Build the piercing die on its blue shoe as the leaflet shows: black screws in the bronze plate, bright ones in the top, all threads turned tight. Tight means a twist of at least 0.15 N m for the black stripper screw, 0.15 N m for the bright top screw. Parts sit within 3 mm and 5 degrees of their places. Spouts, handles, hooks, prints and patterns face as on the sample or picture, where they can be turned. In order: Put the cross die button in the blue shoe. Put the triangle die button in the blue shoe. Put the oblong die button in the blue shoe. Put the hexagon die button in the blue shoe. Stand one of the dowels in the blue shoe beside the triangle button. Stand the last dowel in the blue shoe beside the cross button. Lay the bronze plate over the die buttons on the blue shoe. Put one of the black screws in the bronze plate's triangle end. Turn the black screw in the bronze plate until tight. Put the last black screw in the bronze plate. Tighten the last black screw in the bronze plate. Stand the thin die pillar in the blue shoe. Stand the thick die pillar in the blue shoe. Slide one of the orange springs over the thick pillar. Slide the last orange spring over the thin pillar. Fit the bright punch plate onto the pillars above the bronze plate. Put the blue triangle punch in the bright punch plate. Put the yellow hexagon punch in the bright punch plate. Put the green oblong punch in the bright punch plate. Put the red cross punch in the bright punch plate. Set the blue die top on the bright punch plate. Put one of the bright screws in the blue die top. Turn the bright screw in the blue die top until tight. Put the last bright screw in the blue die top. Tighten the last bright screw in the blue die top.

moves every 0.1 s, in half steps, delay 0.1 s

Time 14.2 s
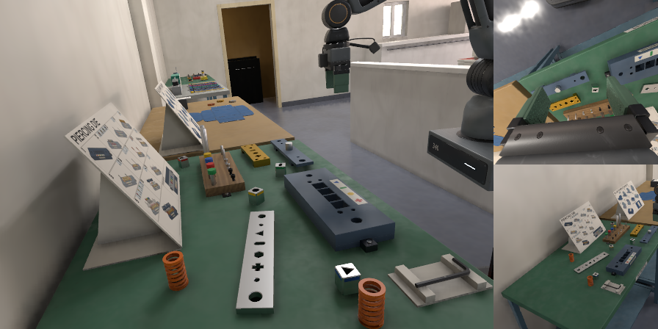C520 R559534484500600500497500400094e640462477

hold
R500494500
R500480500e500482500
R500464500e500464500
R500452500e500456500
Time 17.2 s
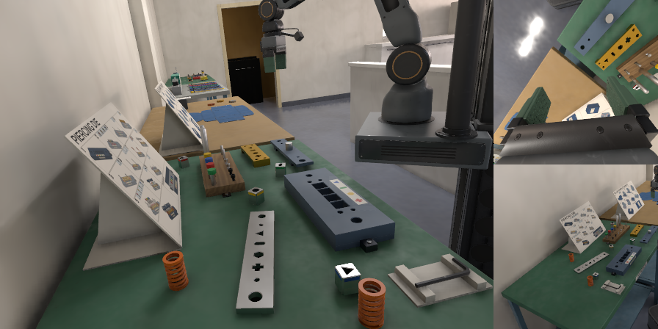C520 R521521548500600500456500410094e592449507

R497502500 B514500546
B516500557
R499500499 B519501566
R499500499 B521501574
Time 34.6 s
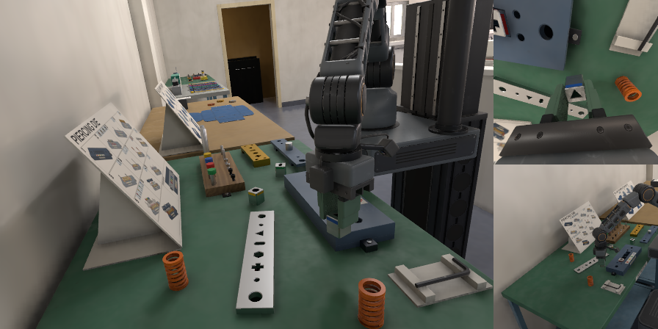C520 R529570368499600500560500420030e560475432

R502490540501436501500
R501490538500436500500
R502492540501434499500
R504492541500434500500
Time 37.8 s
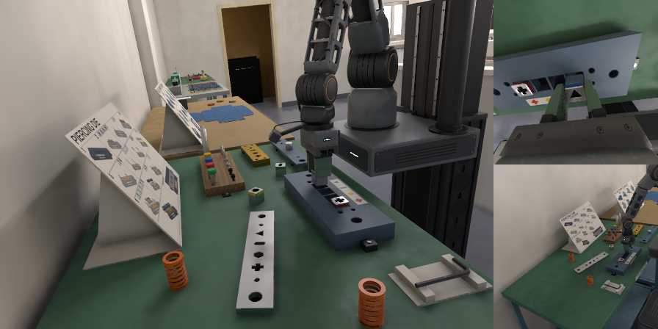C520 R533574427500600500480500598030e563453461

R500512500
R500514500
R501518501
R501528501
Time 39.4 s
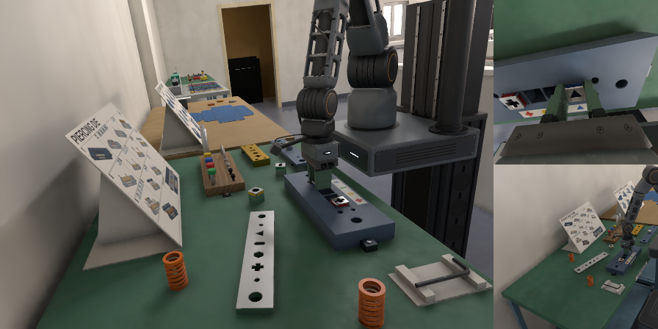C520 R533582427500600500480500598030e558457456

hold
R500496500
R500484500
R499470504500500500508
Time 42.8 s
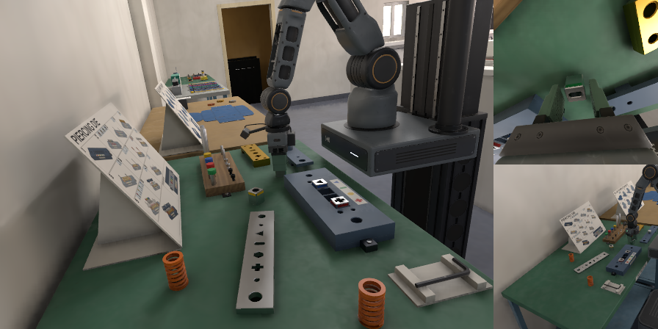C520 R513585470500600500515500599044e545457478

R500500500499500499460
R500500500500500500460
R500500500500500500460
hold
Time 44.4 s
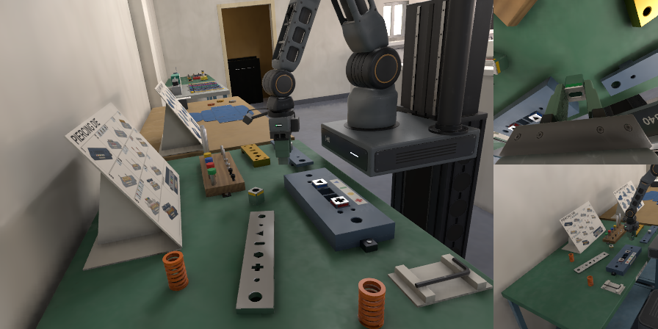C520 R517572462500600500527500596030e558450478

R532480424499566499500
R530484425499568499500
R532486424499568499500
R532488421500568500500
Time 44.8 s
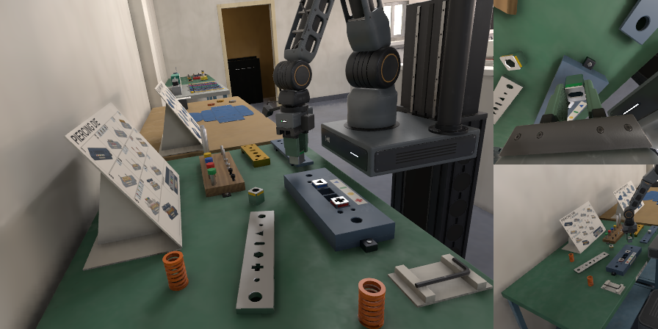C520 R524567446500600500569500573030e565448474

R532492421500566500500
R533498417499560499500
R535508416499548499500
R528524434499528499500
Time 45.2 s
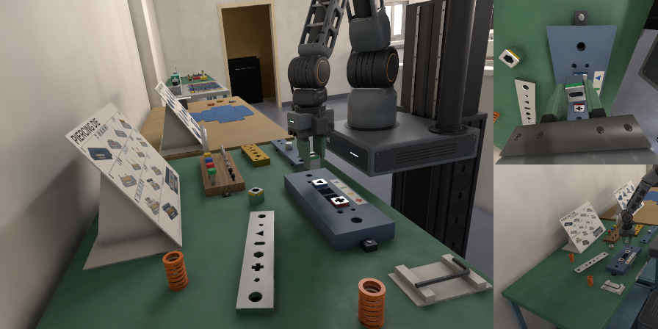C520 R532565426500600500596500529030e567450465

R517540458499512499500
R509540480
R501530493
R500516500
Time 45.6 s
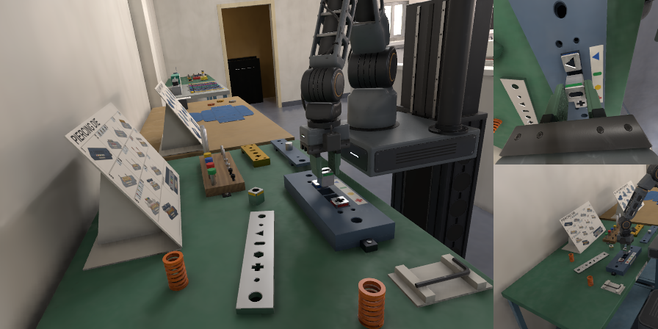C520 R535573418501600500598499520030e564454457

hold
hold
hold
R499500499501500501500
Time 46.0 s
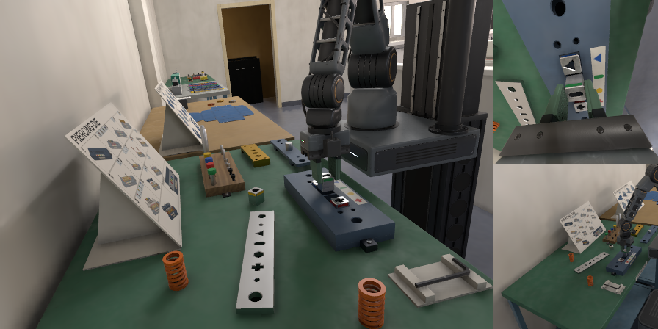C520 R535574418500600500598500520030e563454457

R499502499
R500506497
R500510500499500501500
R500514500
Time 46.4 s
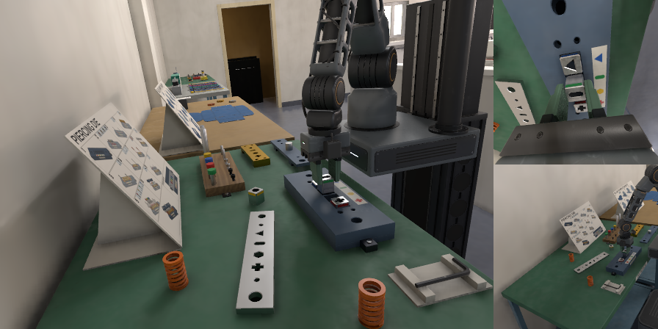C520 R535575418500600500598500520030e563455456

R501516501
R501522501
R500528500
R501526501
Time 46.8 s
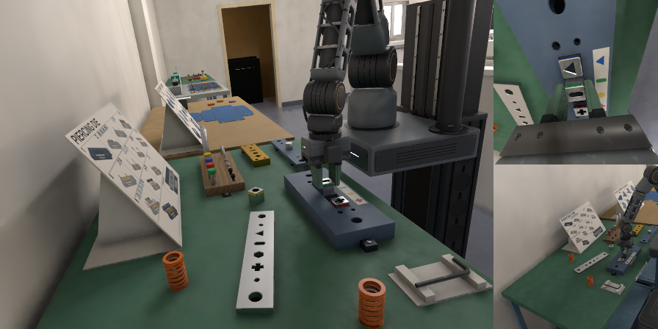C520 R535578418499600500598501520030e562456455

R501530501
R501532501
R501530501
R501528501
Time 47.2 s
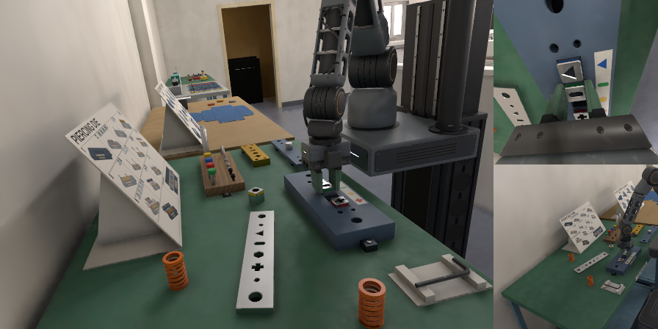C520 R535581418499600499598501520030e560458453

R501528501
hold
hold
R501512501
R500502500501500499510
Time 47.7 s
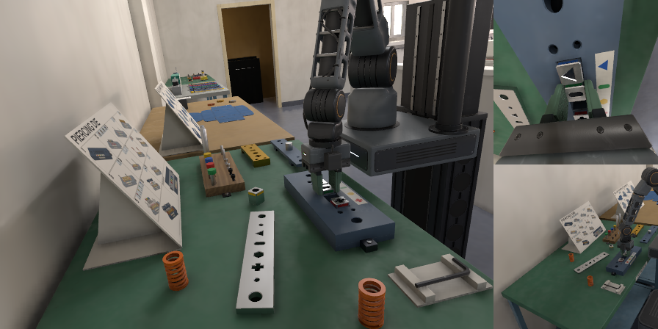C520 R535582418499600499598501520030e560458452

R501500499501500499506
hold
hold
hold
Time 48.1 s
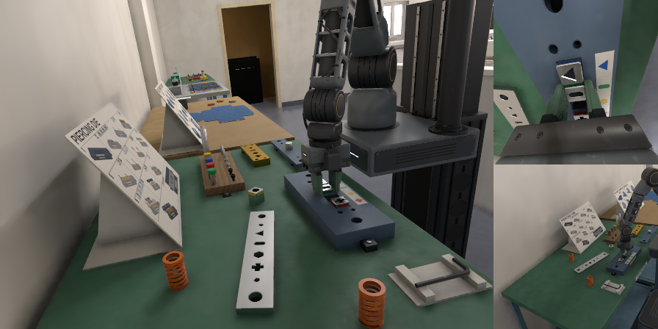C520 R535582418499600500598501520030e560458452

R501498501
R500496503
R499486501
R497474500500500500508
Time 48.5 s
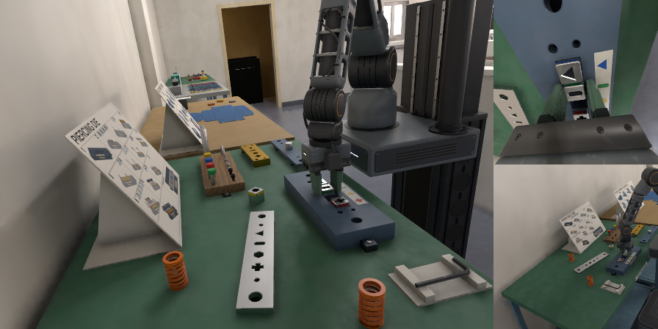C520 R535581418500600500598500520036e560458452

R484460504500504500500
R466454511500512500500
R443464516500530500500
R429478522500546500500
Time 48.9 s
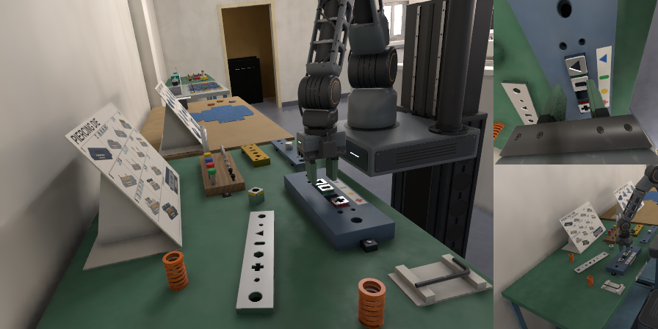C520 R532573419499600500599501516036e562455458

R423488522500556500500
R423494522500562500500
R426498522500562500500
R426502522501562501500
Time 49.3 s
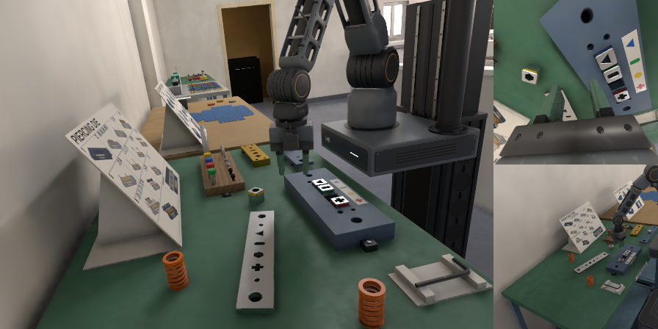C520 R514570424500600500596500471044e554456461

R426508522501558501500
R429514522500550500500
R439528518500534500500
R457538514500518500500
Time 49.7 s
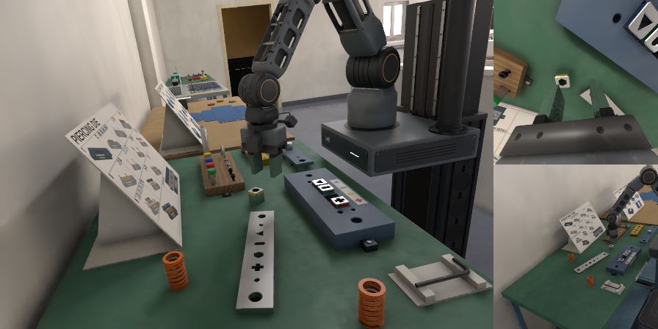C520 R500571428500600500578500438044e547460461

R479538507
R493528501
R500514500
hold
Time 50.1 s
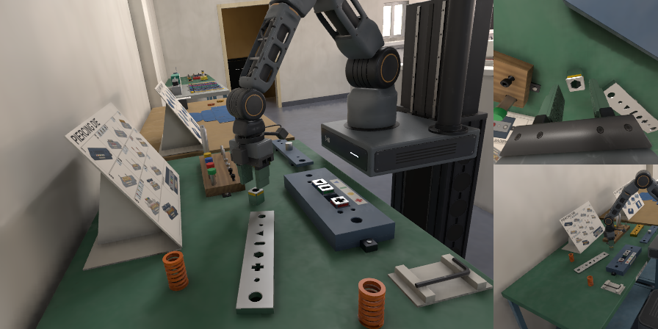C520 R494579430500600500573500432044e541465460

hold
hold
R500512500
R500522500
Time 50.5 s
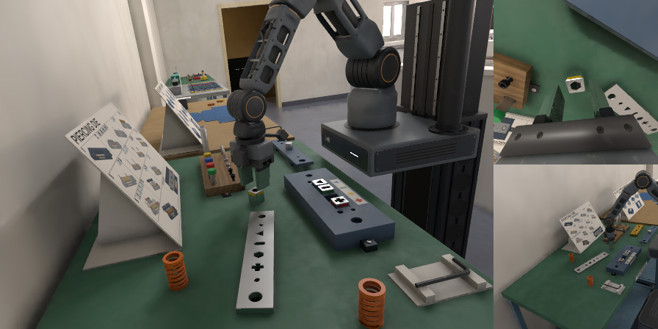C520 R494579430500600500573500432044e541465460

R500524500
R500520500500500503500
R500512500
hold
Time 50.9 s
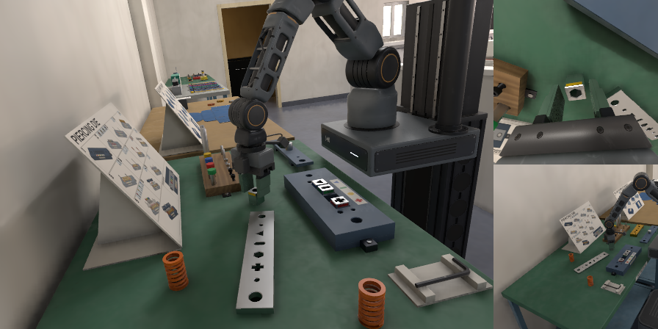C520 R494584430499600500573501432044e539468458

hold
R500500500500500500460
R500500500500500500460
R500500500500500500460
R500500500500500500460
R500500500500500500467
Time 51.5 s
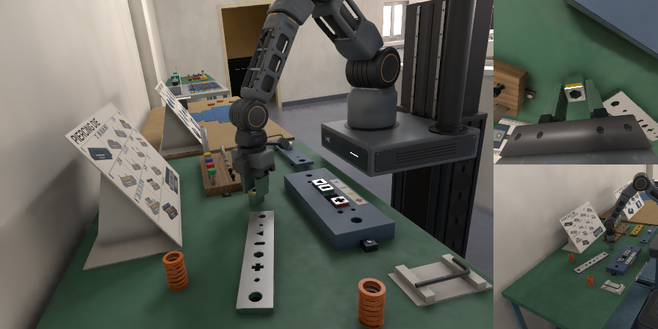C520 R494584430499600500573501432030e538468458

hold
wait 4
R500484500
R504466499500498500500
R520446492500494500500
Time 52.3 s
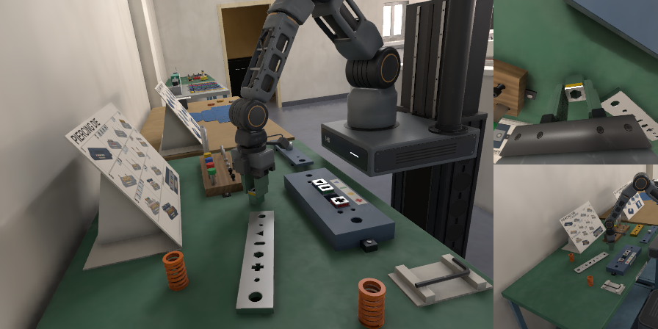C520 R494583430499600500573501432030e539467458

R537434483500486500500
R558440471501466499500
R574456464501448499500
R580468461500438500500
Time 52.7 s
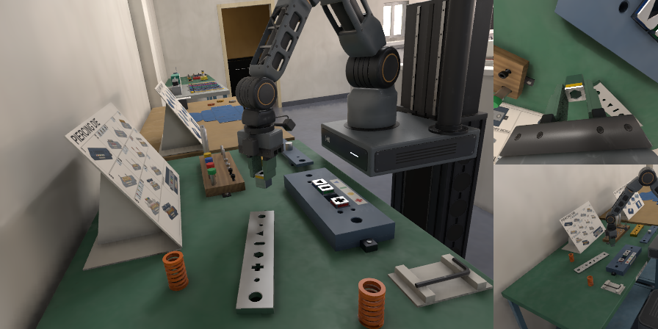C520 R502571426499600501582501442030e548460461

R580476461499434499500
R580482461499434499500
R581486460500436500500
R582494461501444499500
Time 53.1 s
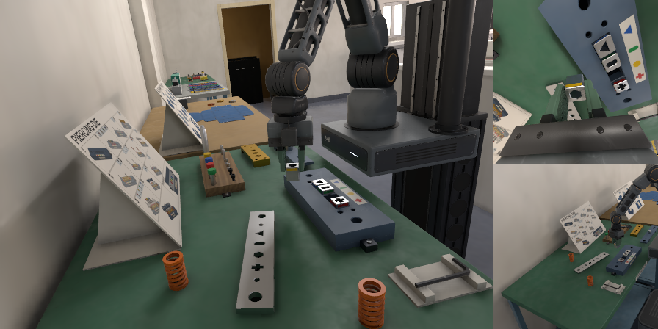C520 R521565417499600500600501493030e562454460

R578506463501456499500
R558524471500474500500
R536540482499488499500
R516540493
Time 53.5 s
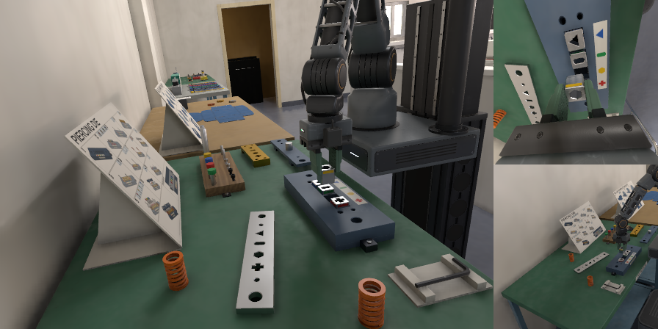C520 R535567410499600501598501519030e566454457

R506530497500500500500
R503514500
R500504500
hold
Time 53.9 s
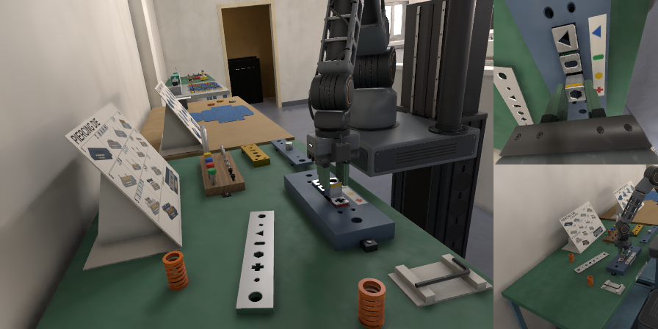C520 R537574409499600500598501521030e564456453

hold
R499500501499500499500
R499502501
R499506501
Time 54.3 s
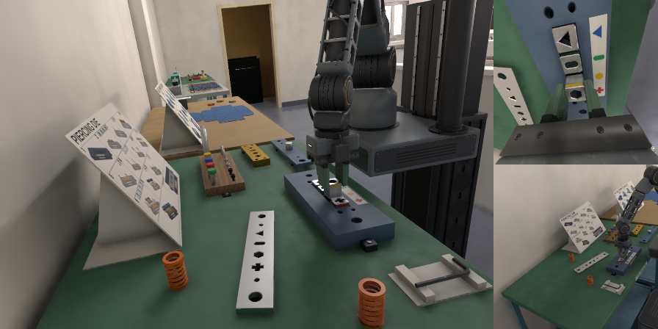C520 R537574409500600500598500521030e564457452

R500510500
R500514500499500501500
R500516500
R499522501
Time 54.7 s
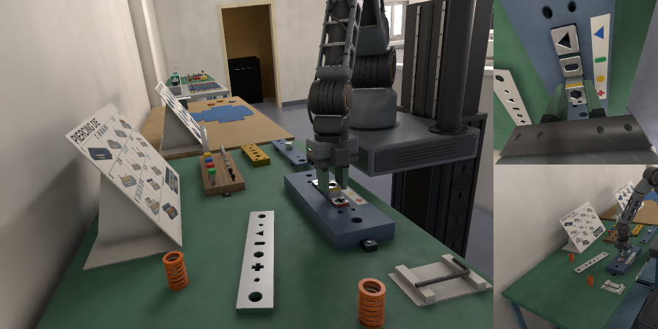C520 R537577409499600499598501521030e563458451

R499526501
R499526501
R501526501
R501528501
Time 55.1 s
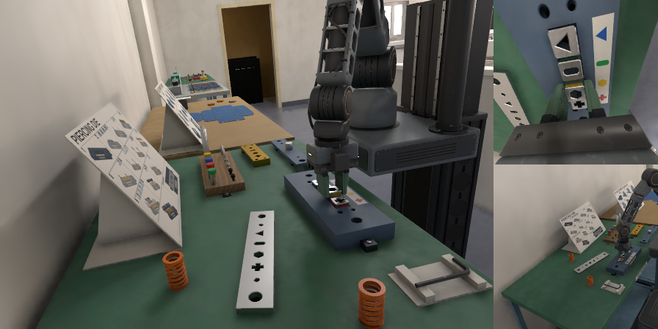C520 R537579409499600499598501521030e562459450

R500528503
R500526503
R500524503
R500526503
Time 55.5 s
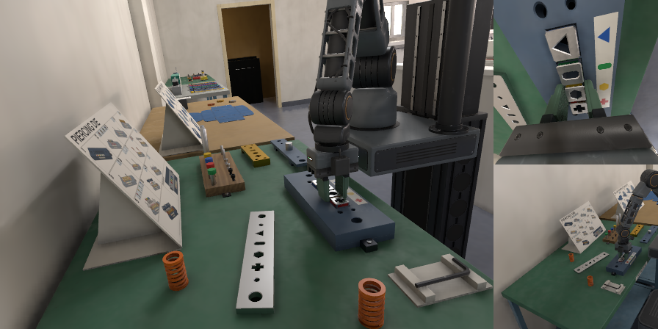C520 R537582409499600499598501521030e561460448

hold
hold
R499512501
R499502501501500499510
R499500499500500500506
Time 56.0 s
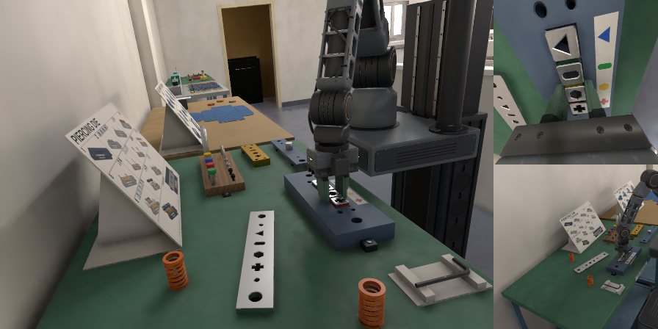C520 R537582409499600499598501521030e561460448

hold
hold
R500496503
R500484503
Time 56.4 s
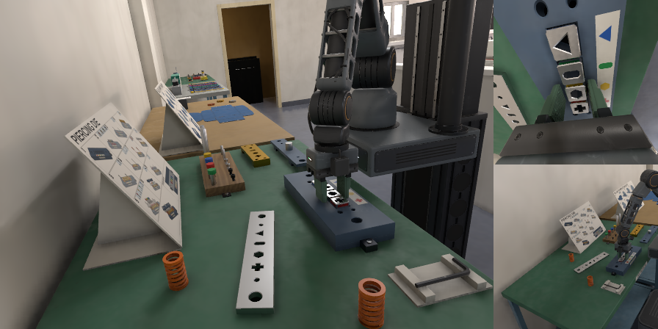C520 R537582409499600499598501521037e561460448

R497470506501502499486
R486460520
R470456541
R451462567500504500500
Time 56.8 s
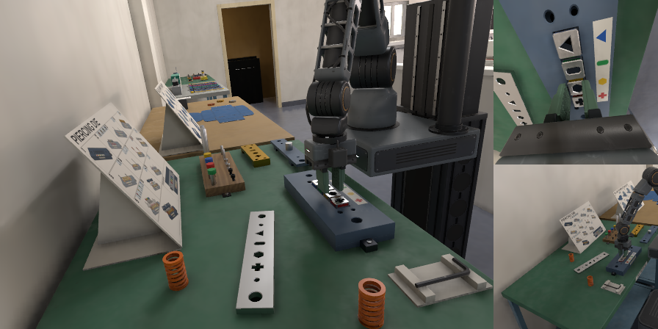C520 R534575412500600499598500520022e563456455

R437470587500510500500
R431480595500518500500
R430484597500524500500
R430488597501528501500
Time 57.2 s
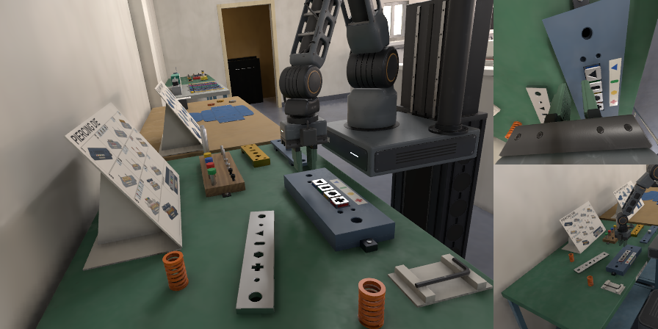C520 R523569428500600499599500513022e561452465

R430490597503532500500
R430492597503534500500
R428492598501534501500
R428494598501534501500
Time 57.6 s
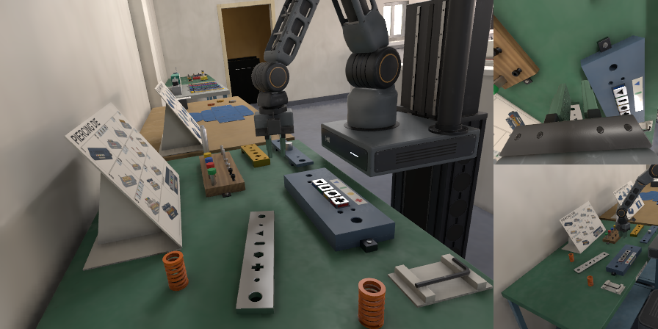C520 R506566451500600499599500487022e555452476

R428496598501534499500
R428498598501534499500
R428498598501534501500
R428500598501530501500
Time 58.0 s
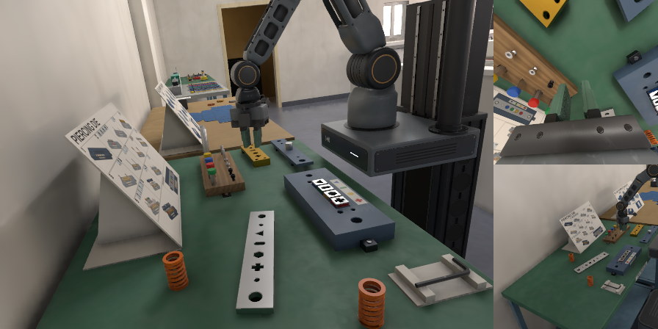C520 R493565470501600499594499465022e549454481

R427502600503526500500
R428508595503520500500
R433514591501514501500
R445524576
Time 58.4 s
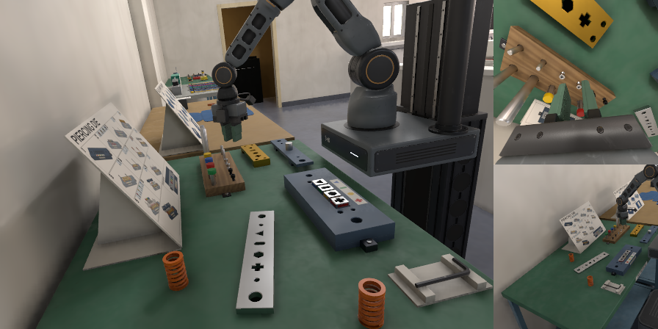C520 R477565491500600500585500448022e540459489

R458532555
R477532528
R493528510
R499516501
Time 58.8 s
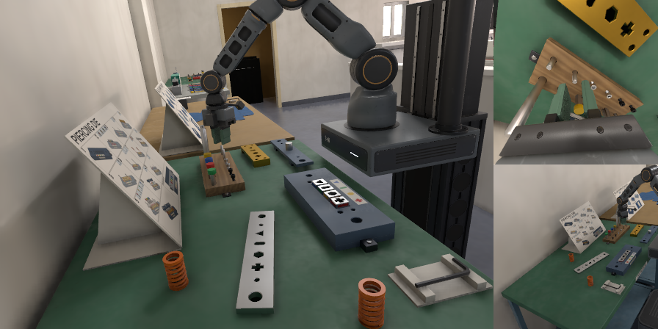C520 R469571503500600500584500445022e532466495

hold
hold
hold
R501508499
R501518499
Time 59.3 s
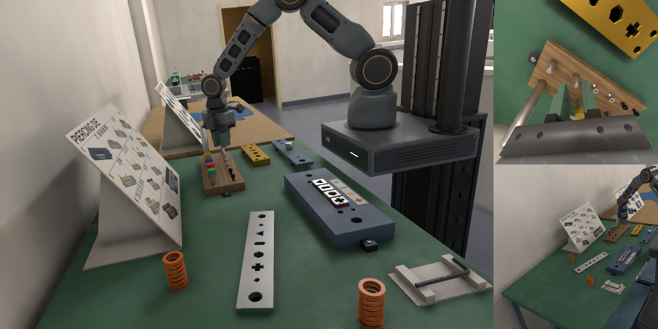C520 R468573503500600500584500445022e531467495

R500528500
R500532500
R500526500500502500500
R500518500
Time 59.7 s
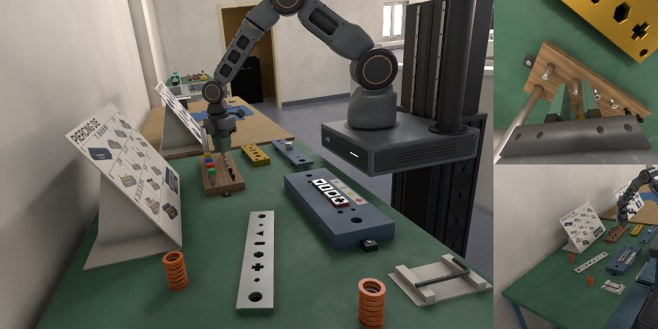C520 R468578503500600500584500445022e529469496

R500508500
hold
hold
R500500500500500500478
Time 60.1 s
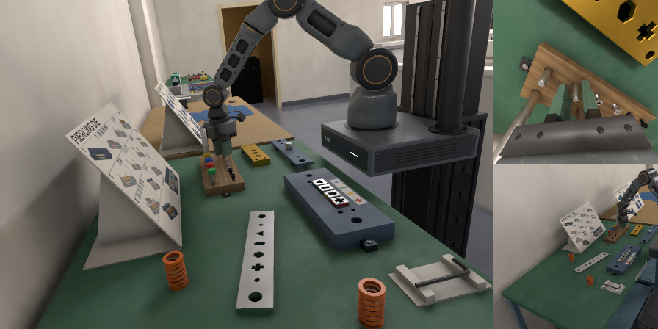C520 R469581503500600500583500445022e528471496

hold
hold
hold
hold
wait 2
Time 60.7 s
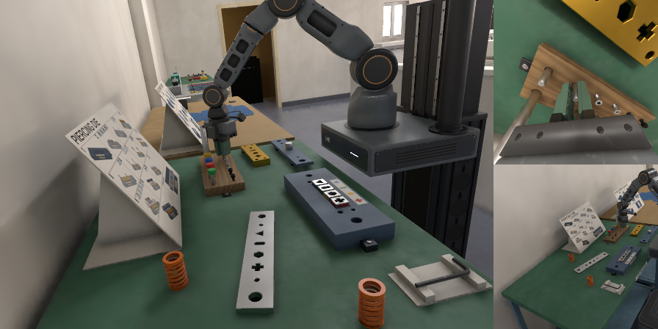C520 R469581503500600500583500445010e527471496

hold
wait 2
R500484500
R500468500
R506454500
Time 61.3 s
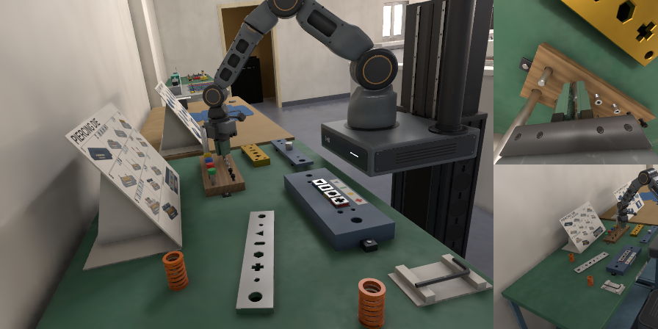C520 R469580503500600500583500445009e528470496

R517450495
R543452481
R571460464
R587470446
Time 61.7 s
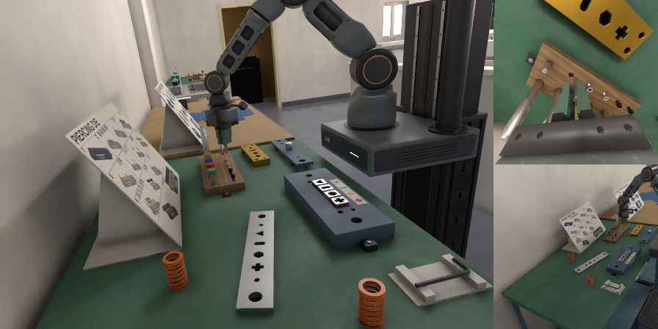C520 R475569500500600500583500445009e539460493

R593480434
R591486425
R587490420
R583492416
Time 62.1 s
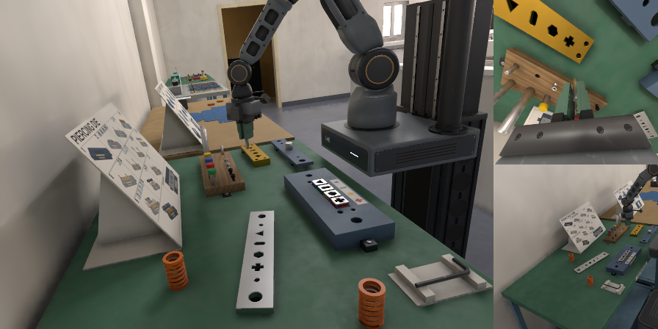C520 R492565488499600500583501445009e550453488

R582494412
R577496407
R573498406
R566500402
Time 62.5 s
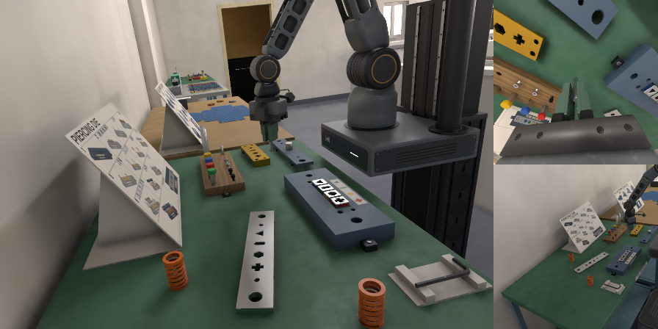C520 R510563469499600501583501445009e562448482

R563502399
R558508396
R549514399
R532524413
